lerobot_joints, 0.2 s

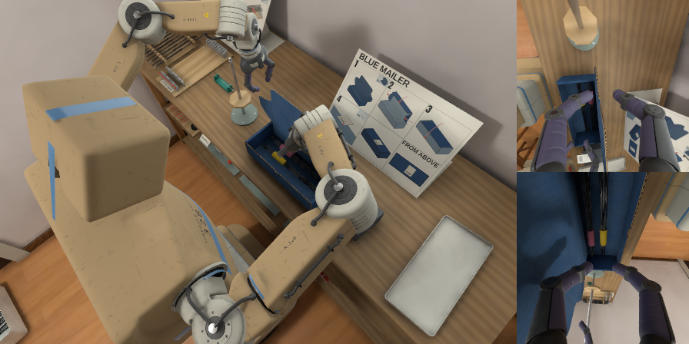R joints 104 4 -109 76 -47 21 -9, 451 30 179, 3 46 -89, -100 0 -3, 29, tips 0 -23 146, 0 23 146. L joints 122 13 -127 70 -67 30 -34, 524 229 249, 15 1 -99, 99 0 15, 30, tips 0 24 146, 0 -23 147. Torso joints 463. Base. Camera 111 -380 1029, 22 42 -88, 75 -64 -12
{"right_j1.pos": 104.3, "right_j2.pos": 4.2, "right_j3.pos": -109.2, "right_j4.pos": 76.5, "right_j5.pos": -46.6, "right_j6.pos": 20.7, "right_j7.pos": -8.8, "right_grip.pos": 23, "right_thumb_x.pos": 0.0, "right_thumb_y.pos": -23.3, "right_thumb_z.pos": 145.8, "right_index_x.pos": 0.0, "right_index_y.pos": 22.6, "right_index_z.pos": 146.4, "left_j1.pos": 122.3, "left_j2.pos": 13.0, "left_j3.pos": -126.9, "left_j4.pos": 70.0, "left_j5.pos": -67.3, "left_j6.pos": 30.3, "left_j7.pos": -33.8, "left_grip.pos": 24, "left_thumb_x.pos": 0.0, "left_thumb_y.pos": 23.5, "left_thumb_z.pos": 146.3, "left_index_x.pos": 0.0, "left_index_y.pos": -22.9, "left_index_z.pos": 146.6, "t1.pos": 463.0, "forward.pos": 0.0, "left.pos": 0.0, "turn_left.pos": 0.0}

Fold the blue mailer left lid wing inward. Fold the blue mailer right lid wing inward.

{"right_j1.pos": 111.7, "right_j2.pos": 1.4, "right_j3.pos": -107.8, "right_j4.pos": 73.9, "right_j5.pos": -53.3, "right_j6.pos": 26.6, "right_j7.pos": -7.7, "right_grip.pos": 23, "right_thumb_x.pos": 0.0, "right_thumb_y.pos": -23.8, "right_thumb_z.pos": 145.8, "right_index_x.pos": 0.0, "right_index_y.pos": 22.1, "right_index_z.pos": 146.3, "left_j1.pos": 122.2, "left_j2.pos": 13.3, "left_j3.pos": -126.7, "left_j4.pos": 70.5, "left_j5.pos": -67.0, "left_j6.pos": 29.7, "left_j7.pos": -33.5, "left_grip.pos": 24, "left_thumb_x.pos": 0.0, "left_thumb_y.pos": 23.5, "left_thumb_z.pos": 146.3, "left_index_x.pos": 0.0, "left_index_y.pos": -23.2, "left_index_z.pos": 147.0, "t1.pos": 463.8, "forward.pos": 0.0, "left.pos": 0.0, "turn_left.pos": 0.0}
